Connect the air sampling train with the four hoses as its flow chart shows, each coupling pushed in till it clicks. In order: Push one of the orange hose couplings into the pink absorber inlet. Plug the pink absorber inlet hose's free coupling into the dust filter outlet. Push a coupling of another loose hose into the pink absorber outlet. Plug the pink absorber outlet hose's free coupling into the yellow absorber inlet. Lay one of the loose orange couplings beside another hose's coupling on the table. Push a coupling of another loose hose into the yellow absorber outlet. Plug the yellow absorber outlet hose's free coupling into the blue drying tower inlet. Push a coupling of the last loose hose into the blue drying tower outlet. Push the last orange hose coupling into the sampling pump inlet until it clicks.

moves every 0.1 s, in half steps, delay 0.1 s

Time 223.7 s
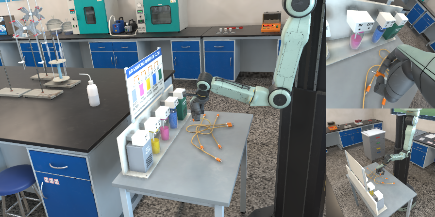C523 R528682624495599485491514599000t523543628i525569631m508554576r487551567e620639582

R491492526510536507500
R489492526509534509500
R485496528509534509500
R478498528510530507500
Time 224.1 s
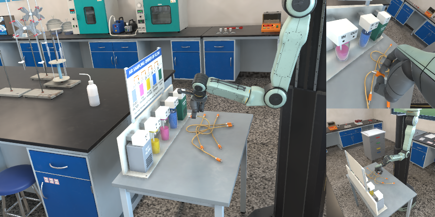C523 R526681630485599495518508598000t523543628i525569631m508554576r487551567e615638583

R473502525508524506500
R465508522505514503500
R464510516
R477506508
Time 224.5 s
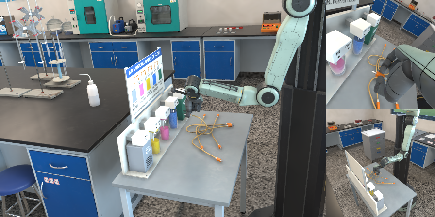C523 R519681637481598503535504593000t523543628i525569631m508554576r487551567e606636585

hold
hold
hold
hold
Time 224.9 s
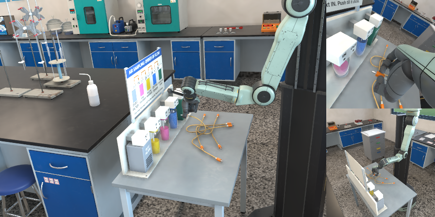C523 R516682638481598504535504593000t523543628i525569631m508554576r487551567e604635586

R493502503
R466506513498502499500
R439510523498504499500
R430510526
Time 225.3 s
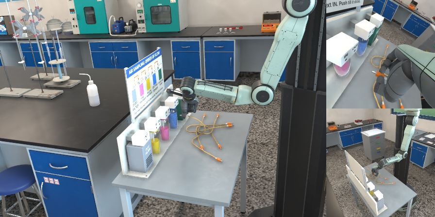C523 R513683639481598503536504593000t523543628i525569631m508554576r487551567e600634587

R438508525500502500500
R456502518t503521489i504478485r499501500
R476498510
R490498503
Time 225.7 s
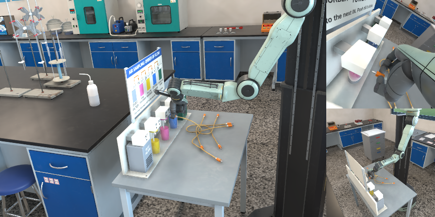C523 R500685644482598503538504593000t523543628i525569631m508554576r486551567e586628591

R497498500
hold
hold
R496502502
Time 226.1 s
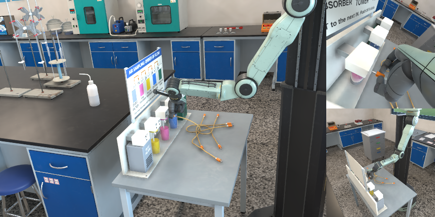C523 R498684644481598503537504593000t523543628i525569631m508554576r486552567e585627591

R493500503502498501500
R490500503
R490500503
R489498505
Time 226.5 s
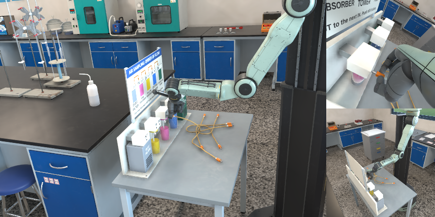C523 R497685645481598504537503593000t523543628i525569631m508554576r486552567e584627591

R489498505
hold
hold
R496500502
